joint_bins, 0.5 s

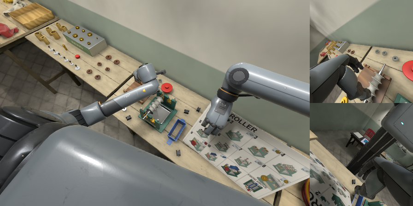R joints 64 61 -72 121 115 -89 -101, 362 -122 1048, 0 0 -100, -99 14 0, 27, tips 17 25 123, 25 68 125, 6 69 124, -13 40 67. L joints 11 33 -34 102 -4 -90 87, 542 271 937, 0 0 -100, -65 -76 0, 62, tips 17 -8 124, 27 -86 125, 6 -86 124, -13 -40 67. Torso joints 809. Base. Head 22 60. Camera 112 25 1547, 46 18 -87, 37 -93 0

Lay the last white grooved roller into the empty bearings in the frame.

128 128 128 128 128 128 128 72 128 128 128 128 128 128 128 128 128 128 128 128 144 99 136 85 116 101 174 170 128 128 128 128 128 128 128 128 128 128 128 128 128 128 128 128 128 128
